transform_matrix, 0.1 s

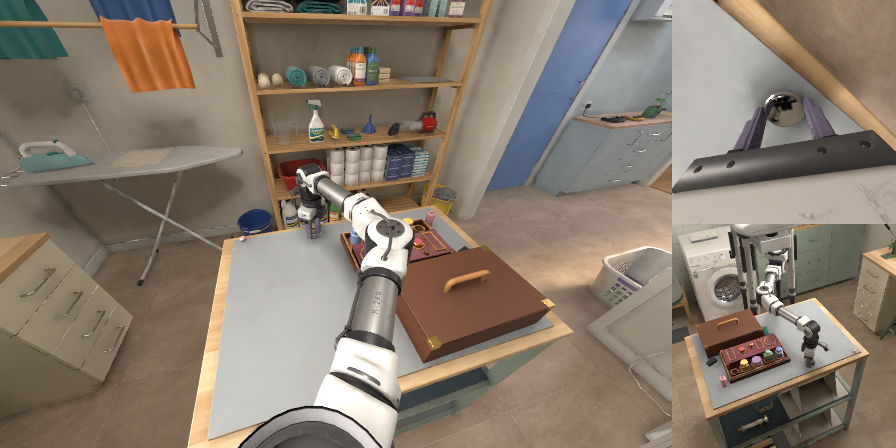R 887 -106 30, 0 0 -100, 78 -62 0, 52. Base. Camera 253 -22 568, 76 -20 -62, -26 -97 0
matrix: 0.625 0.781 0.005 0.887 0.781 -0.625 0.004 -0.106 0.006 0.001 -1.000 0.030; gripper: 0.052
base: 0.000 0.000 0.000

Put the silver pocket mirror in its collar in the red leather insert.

matrix: 0.625 0.781 0.006 0.886 0.781 -0.625 0.005 -0.108 0.008 0.002 -1.000 0.048; gripper: 0.041
